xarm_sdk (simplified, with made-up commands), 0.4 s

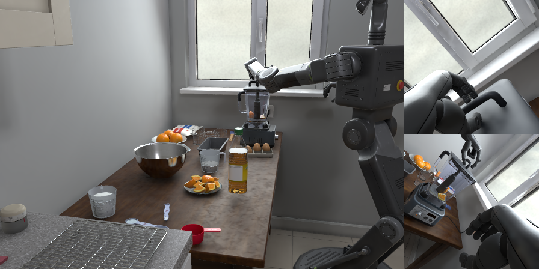R 386 -290 297, 46 4 -89, 81 38 44, 31, tips 15 23 124, 21 70 126, 4 70 125, -13 71 121, -27 72 109. L 709 -47 368, 32 -37 -87, -56 67 -49, 25, tips 16 -32 121, 24 -72 126, 6 -72 126, -10 -40 63, -22 -39 57. Base. Camera -845 1487 653, 78 -56 -26, -59 -81 -1
right.set_servo_cartesian([386.4, -290.5, 297.2, 153.8, 8.2, 111.3])
right.set_gripper_position(277)
right.move_thumb(14.8, 23.4, 124.4)
right.move_index(21.0, 69.6, 125.7)
right.move_middle(3.6, 69.9, 125.1)
right.move_ring(-12.9, 70.7, 121.3)
right.move_little(-27.4, 72.4, 109.2)
left.set_servo_cartesian([708.6, -46.5, 367.8, -150.7, 0.0, -139.7])
left.set_gripper_position(224)
left.move_thumb(15.6, -31.8, 121.3)
left.move_index(23.5, -72.1, 125.6)
left.move_middle(5.8, -71.9, 125.5)
left.move_ring(-9.7, -40.2, 63.3)
left.move_little(-21.9, -39.5, 57.5)
base.move(0.0, 0.0, 0.0)

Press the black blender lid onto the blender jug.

right.set_servo_cartesian([387.4, -290.0, 296.8, 153.9, 8.2, 111.3])
right.set_gripper_position(275)
right.move_thumb(14.7, 23.7, 124.4)
right.move_ring(-12.8, 69.9, 121.2)
right.move_little(-27.6, 72.8, 109.3)
left.set_servo_cartesian([701.7, -35.1, 395.1, -154.4, -0.6, -140.0])
left.set_gripper_position(497)
left.move_thumb(14.8, -0.5, 124.0)
left.move_index(23.4, -72.1, 125.7)
left.move_middle(5.8, -72.4, 125.7)
left.move_ring(-9.7, -40.2, 65.3)
left.move_little(-21.0, -39.6, 59.0)
base.move(0.0, 0.1, 0.0)
